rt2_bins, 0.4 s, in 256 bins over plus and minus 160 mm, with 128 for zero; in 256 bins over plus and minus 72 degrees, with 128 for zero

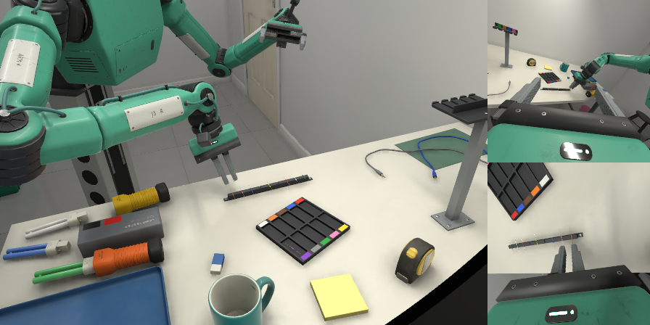R 487 -246 52, 31 -2 -95, -81 -52 -25, 12. L 535 151 277, 15 -99 -7, -97 -16 20, 110. Camera 762 -899 542, -28 79 -54, 95 30 -6

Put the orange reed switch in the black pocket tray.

0 127 128 127 127 128 133 227 128 128 128 128 128 128 0
